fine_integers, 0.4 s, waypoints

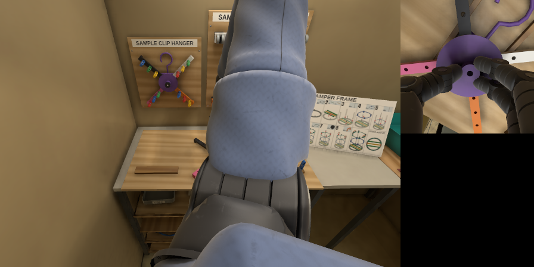R 241 -796 909, 1 0 -100, -58 -82 -1, 15, tips 0 -18 176, 15 18 178, -15 20 178. Base. Head -70 37. Camera 96 -106 1550, 27 -74 -62, -94 -34 0
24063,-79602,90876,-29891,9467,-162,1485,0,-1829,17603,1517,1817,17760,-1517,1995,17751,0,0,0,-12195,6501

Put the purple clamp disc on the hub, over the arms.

24051,-79550,90575,-29905,9467,-174,1,0,-731,17186,1517,1076,17512,-1517,1208,17517,0,-1,-4,-12183,6503
